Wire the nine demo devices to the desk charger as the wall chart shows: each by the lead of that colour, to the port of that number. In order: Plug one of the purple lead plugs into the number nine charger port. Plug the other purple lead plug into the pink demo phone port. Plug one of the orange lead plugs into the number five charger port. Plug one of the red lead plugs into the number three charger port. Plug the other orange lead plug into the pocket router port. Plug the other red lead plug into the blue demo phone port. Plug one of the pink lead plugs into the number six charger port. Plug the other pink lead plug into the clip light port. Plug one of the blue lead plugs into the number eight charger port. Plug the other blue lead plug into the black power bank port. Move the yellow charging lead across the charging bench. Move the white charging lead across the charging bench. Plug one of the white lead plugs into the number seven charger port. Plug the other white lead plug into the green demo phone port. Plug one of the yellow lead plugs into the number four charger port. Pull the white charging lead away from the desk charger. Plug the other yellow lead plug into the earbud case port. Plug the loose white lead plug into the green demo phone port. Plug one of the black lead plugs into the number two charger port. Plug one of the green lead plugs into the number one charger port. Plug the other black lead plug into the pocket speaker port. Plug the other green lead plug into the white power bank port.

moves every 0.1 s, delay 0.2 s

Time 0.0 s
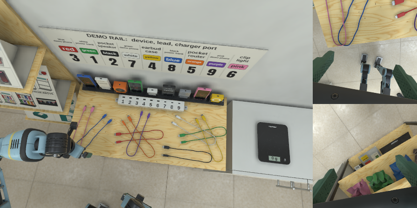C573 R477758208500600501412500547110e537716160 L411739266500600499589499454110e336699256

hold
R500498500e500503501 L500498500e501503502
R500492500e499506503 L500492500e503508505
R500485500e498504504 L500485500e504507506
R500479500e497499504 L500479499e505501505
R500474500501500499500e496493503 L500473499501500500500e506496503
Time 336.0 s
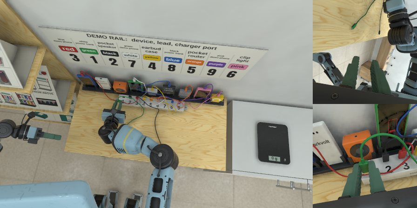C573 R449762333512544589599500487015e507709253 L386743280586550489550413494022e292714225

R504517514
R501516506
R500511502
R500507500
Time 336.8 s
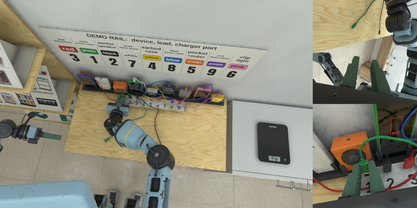C573 R452769343511543590599500487015e504714253 L386743280586550489550413494022e292714225

R500501500
R500504500
R500505500
R500505500
R500504500
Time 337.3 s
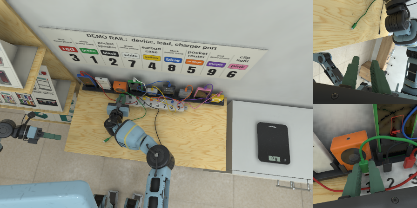C573 R452770343511543590599500488015e503715253 L386743280586550489550413494022e292714225

R500505499500500499500
R500506499
R500507499
R499507499
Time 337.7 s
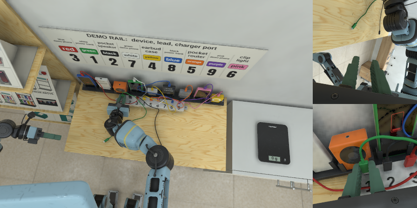C573 R452771343512542590599500487015e503716253 L386743280586550489550413494022e292714224

R499508499
hold
R499508499
hold
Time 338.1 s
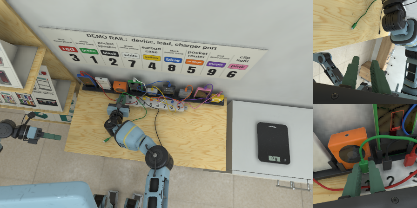C573 R452772343512541590599499487015e502716253 L386743280586550489550413494022e292714225

hold
R499508499
R499509499
R499510499
R499511499
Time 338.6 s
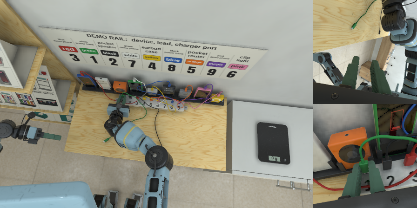C573 R452772343512541590599499487015e502717253 L386743280586550489550413494022e292714225

R499510499
R499509499
R499510499
R499511499
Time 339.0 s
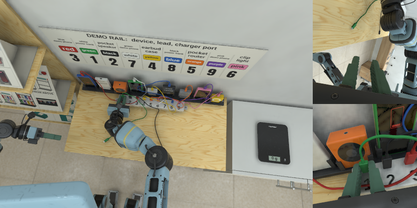C573 R452773343512541590599499487015e502717252 L386743280586550489550413494022e292714225

R499512499
hold
hold
R500503500498500500500
R499505500497500501500
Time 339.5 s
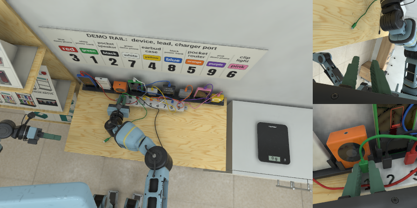C573 R452773343512540591599499487015e502718252 L386743279586550489550414494022e292714224

R499502499
R499500499
R499499499
R499499499499499500500
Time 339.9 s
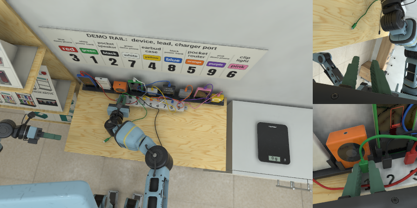C573 R452773343512542590599500487015e502717253 L386743280586550489550413494022e292714225

hold
hold
hold
R499500499500500500512
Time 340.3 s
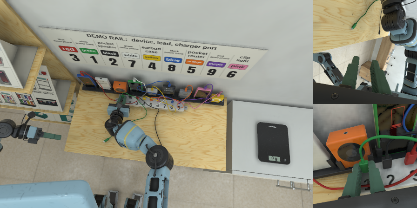C573 R452773343512543590599500487015e502717253 L386743280586550489550413494022e292714225

hold
hold
hold
hold
hold
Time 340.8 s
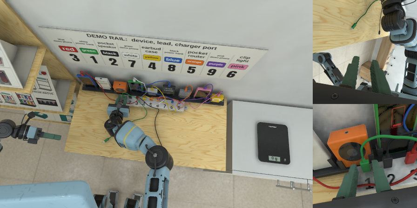C573 R452773343512543590599500487027e502717253 L386743280586550489550413494022e292714224

R499496487
R498492473499500500500
R500487460494499499500
R504484452488497498500
R513481451480495498500e536466496
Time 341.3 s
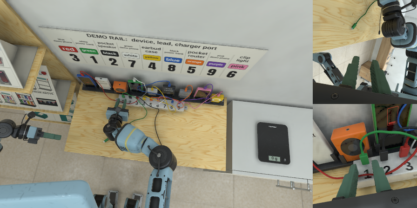C573 R451771335511544589599499488027e506716252 L386743280586550489550413494022e292714225

R523480453474494497500
R532482456471493496500
R538488457470492496500
R542494459470492496500
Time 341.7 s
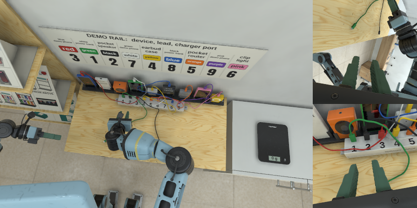C573 R458762314507569572600493497027e521702250 L386743280586550489550413494022e292714224

R545499459469493496500
R546502459469493496500
R547503460470493496500
R548503460470493497500
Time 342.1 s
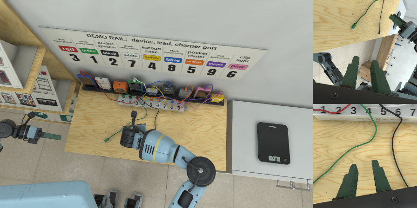C573 R477760295506593535599489512027e538691241 L386743280586550489550413494022e292714224

R548503460470492497500
R548506461470492496500
R544512463470493496500e507505494
R532521471475494497500e499509502
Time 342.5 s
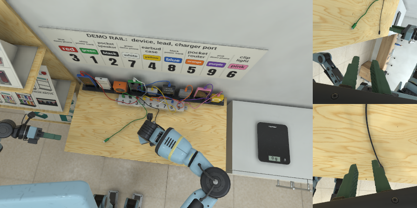C573 R498762278509599493596493528027e549690233 L386743280586550489550413494022e292714224

R520528481482495497500
R510527490490497498500
R504522496496499499500
R501511499
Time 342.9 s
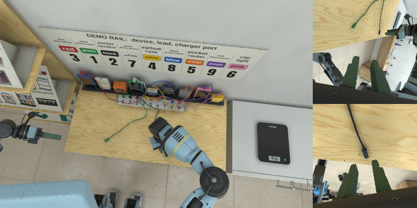C573 R510772267515591462593500537027e549694232 L386743280586550489550413494022e292715225

hold
hold
R501508495500501500500
R503516491
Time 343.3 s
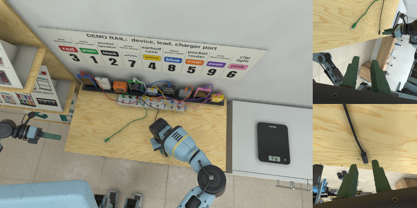C573 R511776266516591461593500537027e548697233 L386743280586550489550414494022e292715225

R503517492
R502514496
R501511498
R501508499
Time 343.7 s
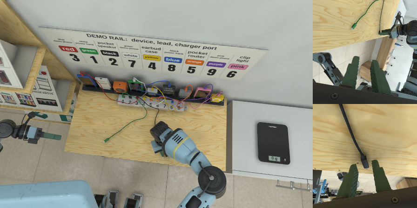C573 R511782263516591461593500536027e549700232 L386743280586550489550413494022e292715225

hold
R500501500
hold
hold
R500501500500500500473
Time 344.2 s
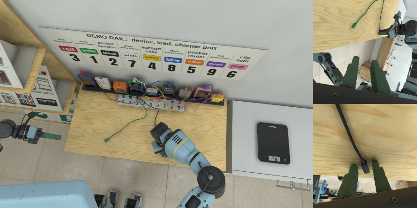C573 R512784263516591461593500536027e549702232 L386743280586550489550413494022e292715225

hold
hold
hold
hold
hold
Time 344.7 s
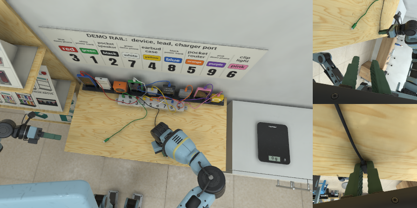C573 R512784263516591461593500536010e549702232 L386743280586550489550413494022e292715225

R500494499
R500480500e503487498
R499463503507502501500e511476490
R496449507517505502500e521470477
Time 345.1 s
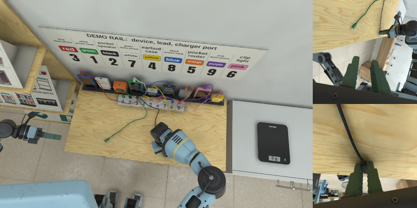C573 R512781263516591461593500536010e550699231 L386743280586550489550413494022e292715225

R487450516524506503500
R473461531526507503500
R462476541526507503500
R457486547526506504500e483492518
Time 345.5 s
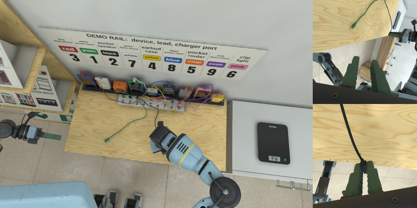C573 R508762268511598487596493529010e556690224 L386743280586550489550413493022e292714224

R455491549526506504500
R455492549527507504500
R455492548527507504500
R455491548527507503500
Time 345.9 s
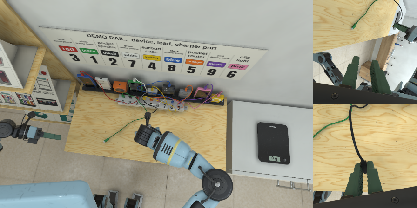C573 R489756289507597524598489515010e549686231 L386743280586550489550414494022e292714225

R454491549527507503500
R456490548527506503500
R456490548527506504500
R456489548528507504500
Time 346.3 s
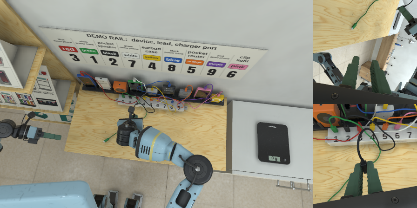C573 R467751313507577564600491499010e531691246 L386743280586550489550414494022e292714225

R460492545526506503500e452517518
R467496539522505502500
R476500532516504501500
R484504524
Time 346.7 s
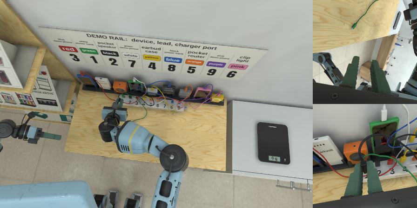C573 R451747330510552585599498489010e516696252 L386743280586550489550414494022e292714225

R491505515
R497503506
R500501501500500500500
hold
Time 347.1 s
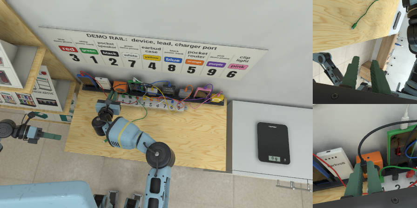C573 R444748339512543589599500486010e503702255 L386743280586550489550413494022e292714225

R501501500
hold
hold
R501501500
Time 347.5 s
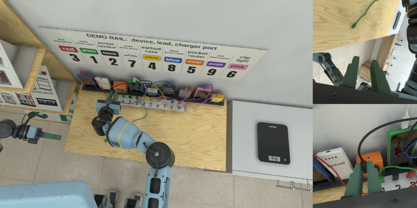C573 R445748339512543589599500486010e503702255 L386743280586550489550413494022e292714224

hold
R500501500
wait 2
R502501507
R503502515
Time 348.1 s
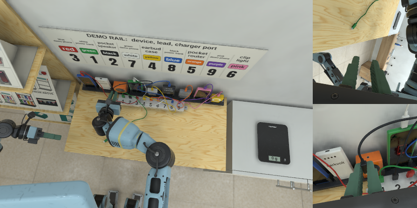C573 R445748339512543589599500486010e503702255 L386743280586550489550413494022e292714224

R504503521
R504504524501499500500
R504506524
R504507522
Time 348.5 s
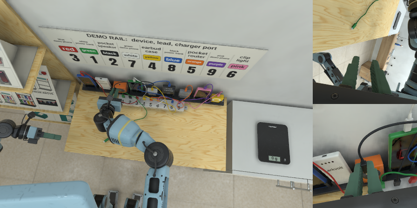C573 R446749345512543589599500486010e501703255 L386743280586550489550414494022e292714224

R503508516
R502508510
R501508505
R501506503
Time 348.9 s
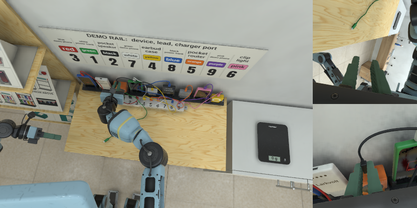C573 R448752355512543590599500487010e496706255 L386743280586550489550414494022e292714224

hold
hold
hold
hold
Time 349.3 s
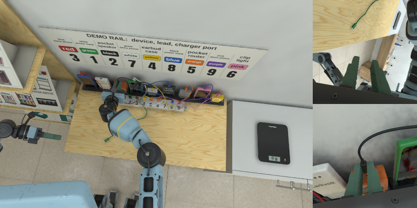C573 R448754356512543590599500487010e495708255 L386743280586550489550413494022e292714224

hold
R499499500
hold
R500499500
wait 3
R500503500
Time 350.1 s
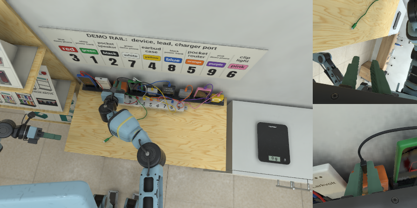C573 R448754356512543590599500487010e495708255 L386743280586550489550413494022e292714224

R500505500
R499506500
R499505500
R499505500
R499506500
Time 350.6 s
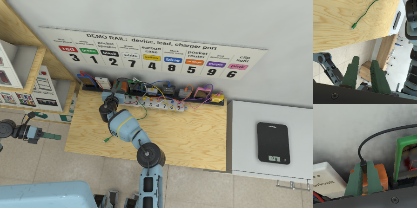C573 R448756356512542590599500487010e494709255 L386743280586550489550413494022e292714224

R499507500
R499507500
R499508500
R499508500
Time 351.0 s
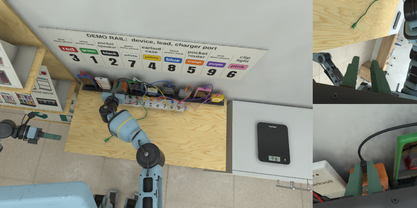C573 R448757356512542590599500487010e494710255 L386743280586550489550414494022e292714224

R499508500
R499508500
hold
hold
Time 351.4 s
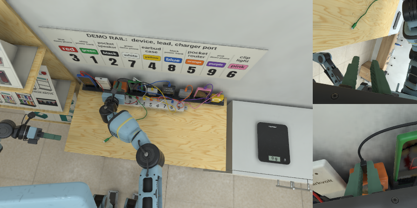C573 R448757356512541590599500487010e493710255 L386743280586550489550413494022e292714224

R499509500
R499510500
R499511500
R499510500
R499510500
R499511500
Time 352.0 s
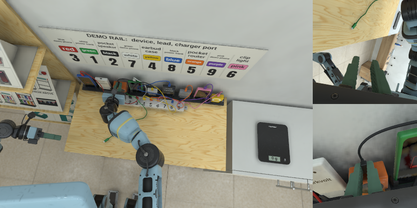C573 R448758356512541590599500487010e493711255 L386743280586550489550413494022e292714225

R499512500
hold
R499513500
hold
hold
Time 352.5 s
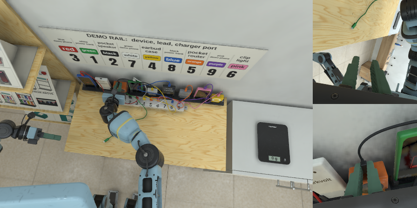C573 R448758356512540591599500487010e493711255 L386743279586550489550414494022e292714224

R500504501498500500500
R499505500497499500500
R499502500
R499500500
R499499500
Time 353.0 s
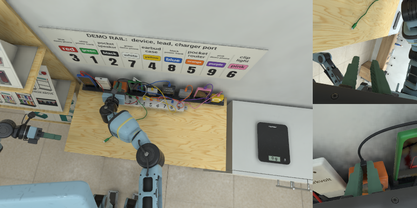C573 R448758356512542590599500487010e493711255 L386743280586550489550413494022e292714225

hold
hold
R499499500500500500512
hold
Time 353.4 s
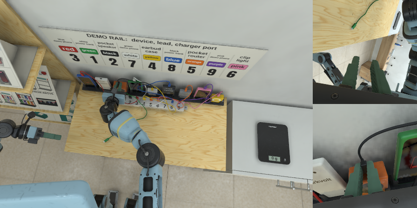C573 R448758356512543590599500487010e494710255 L386743280586550489550413494022e292714224

hold
hold
hold
hold
hold
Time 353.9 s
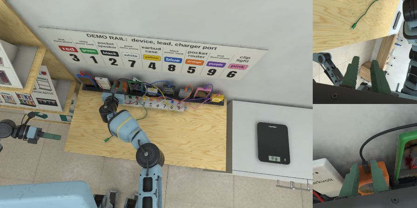C573 R448758356512543590599500487022e493710255 L386743280586550489550413494022e292714224

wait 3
R501501500
hold
R500501500
hold
hold
R498496486
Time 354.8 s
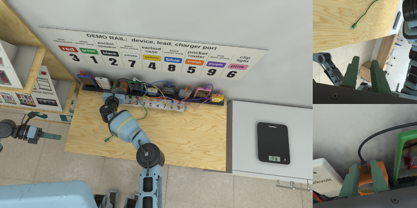C573 R448758356512543590599500487022e494710255 L386743280586550489550413494022e292714224

R496492472499501501500
R496490462495503504500
R494493456489505507500
R493496456482508510500
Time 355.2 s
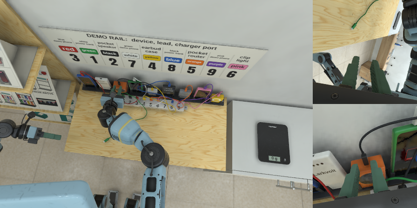C573 R447756348512544589599501486022e498709255 L386743280586550489550413494022e292714224

R492500459476511513506e504490501
R490502461474512515500
R489503460473513515500
R489505459473512515500
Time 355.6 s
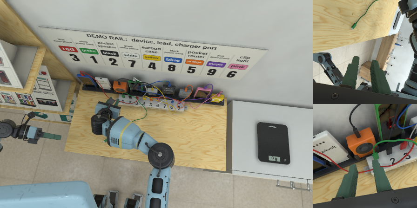C573 R444754329513569571595512471028e504705255 L386743280586550489550413494022e292714224

R489506458474512515500
R490507458474513515500
R491508458473512515500
R492509458473512515500
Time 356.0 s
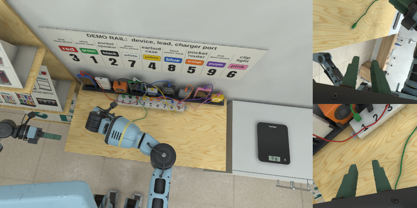C573 R439757311503593538584518449028e505706254 L386743280586550489550413494022e292714224

R493511459474512515500
R493516463474512515500e510523492
R493522468474512515500
R494525477478510513500
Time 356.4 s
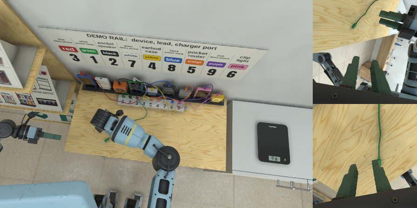C573 R435762292481598496568510427028e509716251 L386743280586550489550413494022e292714224

R496525486484508509500
R497523493491504505500
R498520497497501502500
R499512499
